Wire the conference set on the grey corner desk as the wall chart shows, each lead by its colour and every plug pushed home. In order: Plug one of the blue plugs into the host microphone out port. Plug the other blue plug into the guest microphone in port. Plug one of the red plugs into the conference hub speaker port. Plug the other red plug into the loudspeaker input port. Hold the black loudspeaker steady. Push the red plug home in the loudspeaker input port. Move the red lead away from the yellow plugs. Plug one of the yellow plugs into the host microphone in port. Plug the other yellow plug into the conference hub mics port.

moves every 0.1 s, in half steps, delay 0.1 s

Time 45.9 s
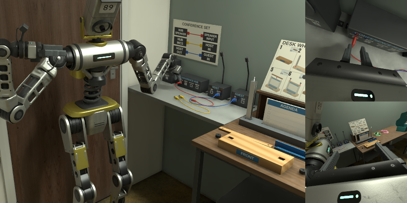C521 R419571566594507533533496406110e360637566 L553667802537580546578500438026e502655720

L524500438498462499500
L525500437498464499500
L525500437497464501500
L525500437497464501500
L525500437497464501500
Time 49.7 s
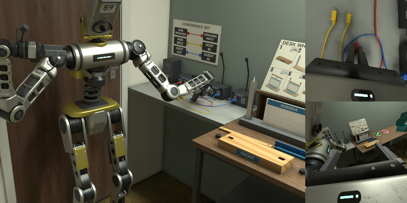C521 R419571566594507533534496406110e360637566 L574682742471583547586500552011e532649675

L499470504500510500500
L494452517500520500500
L486442533500530500500
L474452556500534500500
L464470578502534501500
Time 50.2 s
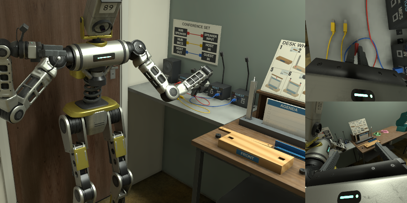C521 R419571566594507533534496406110e360637566 L572672747481584551593500536011e529651676

L458484593502534501500
L454490598502532501500
L451494597500532500500
L449496595500534500500e472516560
L448496594503534499500e467514563
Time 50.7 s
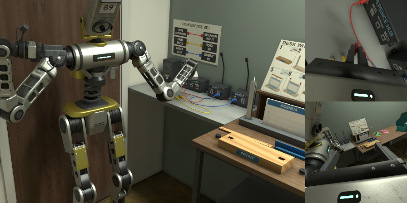C521 R419571566594507533534496406110e360637566 L561668769495583555600500509011e525654687

L446498593503532499500e467508563
L443500590500532500500
L439502589500534500500
L437502588502534501500
L439500587502534501500
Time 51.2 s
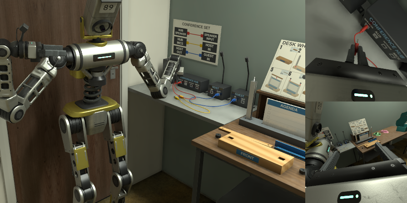C521 R419571566594507533534496406110e360637566 L546668794512583554598499478010e516656704

L439502587500534500500
L438502586500534500500
L440502585502532501500e422478583
L446504581502532501500e398472583
L470516568502534501500e408462573
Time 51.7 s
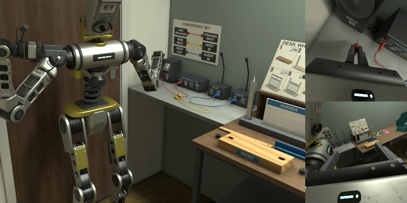C521 R419571566594507533534496406110e360637566 L530669817529583548586500449010e502652725

L496526554501534498500e434456559
L513530536501528498500e459462543
L516526521500518500500e477474528
L510516508500510500500e489486513
hold
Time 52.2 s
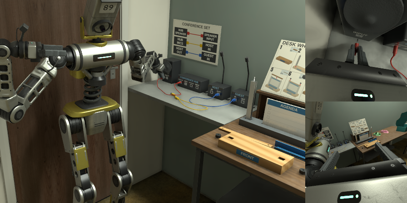C521 R419571566594507533534496406110e360637566 L528674830541582539570500429010e486642740

hold
hold
L506504502499500502500
L509504505499500504500e499488508
L510502508e496486511
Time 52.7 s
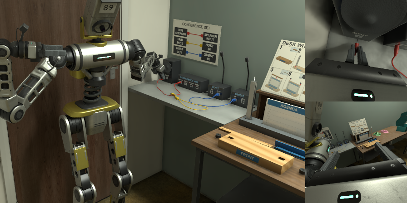C521 R419571566594507533534496406110e360637566 L529675830541583538569500427011e486641741

L510502508e496486511
L511500510e500486511
L515498512e502484511
L516500514e504482512
L516498514e505482510
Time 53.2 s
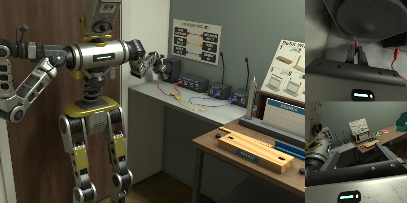C521 R419571566594507533534496406110e360637566 L531676832540584538569500427011e485637744

Le506488506
hold
hold
hold
L521498518
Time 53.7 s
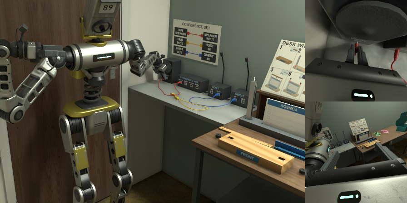C521 R418571566594507533534496406110e360637566 L531676833539585537568500427010e485635745

L527498525
L529498525
hold
hold
L516500514
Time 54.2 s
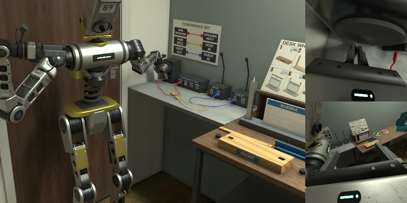C521 R418571566594507533534496406110e360637566 L533676834539585536568500427011e488632747

hold
hold
L516500514
L518500515
hold
hold
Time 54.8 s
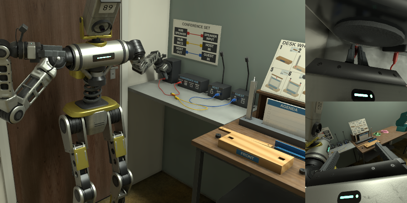C521 R418571566594507533534496406110e360637566 L534675835539585537569500427011e488631747

L506502506
L499502497
L497500497
hold
hold
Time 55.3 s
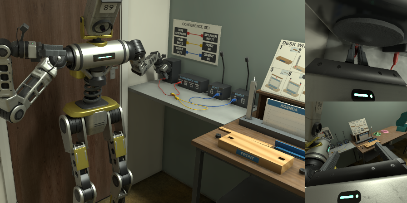C521 R419571567594507533534496406110e360637566 L534675835540583538569500427011e487634746

hold
L499502497499500502510
L499504497499500502507
L496502494
L492500493
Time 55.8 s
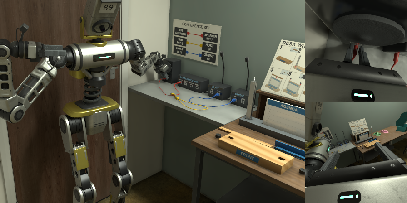C521 R419571566594507533534496406110e360637566 L533676835540583539569501427018e487634746

hold
hold
hold
L500502500500500500482
hold
hold
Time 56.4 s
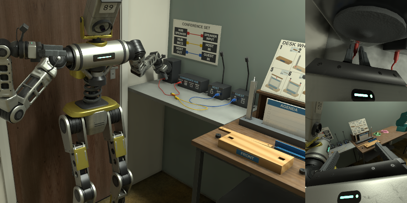C521 R419571566594507533534496406110e360637566 L532676834540583538569501427011e486635745

hold
L502502501
L507504505
L512504508
L514506514
L516508514
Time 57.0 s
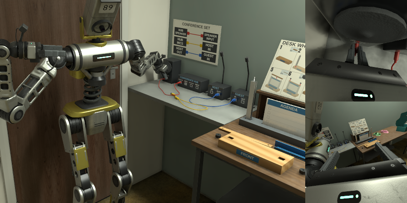C521 R418571566594507533534496406110e360637566 L532676834539584538569501427010e486634746

hold
hold
L505504504
L499504497
L497502497
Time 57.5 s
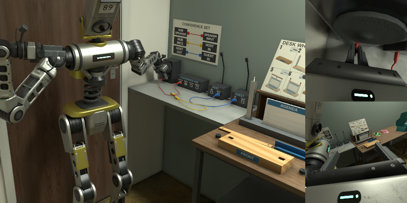C521 R418571566594507533534496406110e360637566 L533676834539584538569501427010e487634746

L497502497
hold
hold
L497502497500500500515
hold
hold
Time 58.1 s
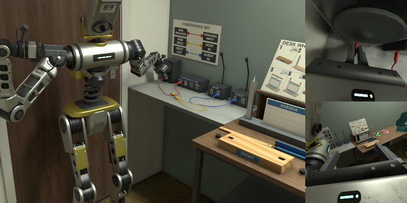C521 R419571567594507533534496406110e360637566 L533676834540583539569501427018e486635745

hold
L497496497
L493486491500498500500
L484474479500492500500
L476464466500486500500
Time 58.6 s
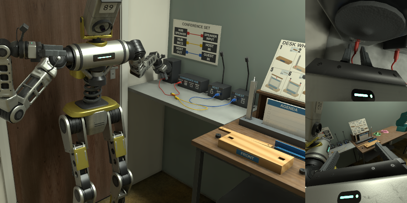C521 R419571566594507533534496406110e360637566 L532675833540583539569501428026e484637744

L478468450500478500500
L489480441502468501500
L501494437503464499500
L506498436503462499500e512550447
L504500436502462501500e519544447
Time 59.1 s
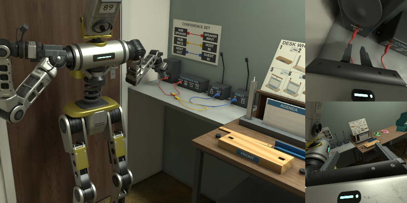C521 R419571566594507533533496406110e360637566 L528668820530582549584502445026e479648734

L504500436502462501500
L504500436503462499497
L504500434503462499500
L504498434500462500500
L504500436500462500500
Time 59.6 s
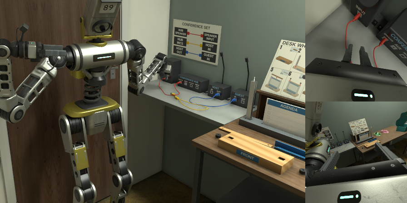C521 R419571566594507533533496406110e360637566 L529668802512581558597502477023e484658720

L504500436502462501500
L503500433502464501500
L503500433503464499500
L503504433503462499500
L502516435502464501500
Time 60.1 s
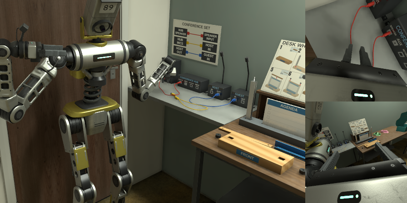C521 R419571566594507533533496406110e360637566 L530668785492580560599501512023e491663709

L501532439502466501500
L498538451500472500500e522510444
L499532466500480500500e522506450
L500520481500490500500e513502471
hold
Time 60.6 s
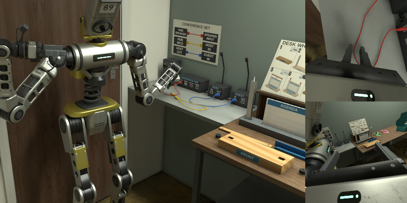C521 R419571566594507533534496406110e360637566 L530674770476579557592500539023e497665696

L500502500
hold
L500500500
L500504500
L500510500
L500518500
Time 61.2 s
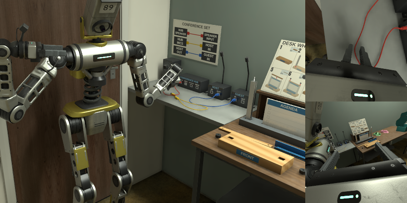C521 R419571566594507533534496406110e360637566 L530676769475579557592501540023e497665694

L499526502
L499528502
L500522500
L500514500501498498500
hold
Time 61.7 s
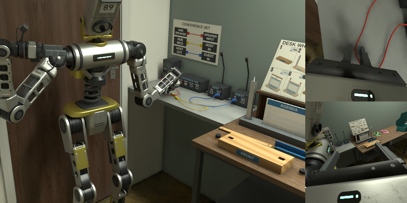C521 R419571566594507533534496406110e360637566 L530682770475579556592501540023e495666692

L500500500500500500500
hold
L500500500500500500477
hold
hold
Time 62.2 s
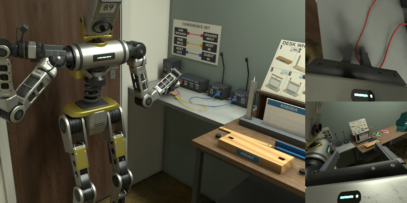C521 R419571566594507533534496406110e360637566 L530682770475579556591500540009e495666692

hold
L500494500
L500482500
L503462503
L506440506e534492512
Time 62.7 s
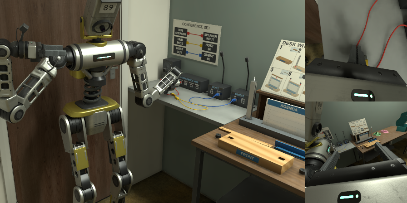C521 R419571566594507533534496406110e360637566 L530680770475579556592500540002e496666692

L522442523e567482509
L546466548e582472519
L560494564
L560512564
L544528550
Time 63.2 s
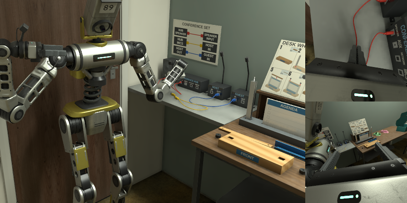C521 R419571566594507533534496406110e360637566 L540671780474579556591501541002e511660698

L525544526
L509550510
L502542501
L500526500500500500524
L500512500
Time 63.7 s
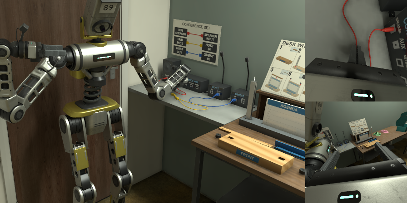C521 R419571566594507533534496406110e360637566 L545681786475579556591500540002e514658702

hold
hold
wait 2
L499488496501500498500
L498472493
L499450485502498494500
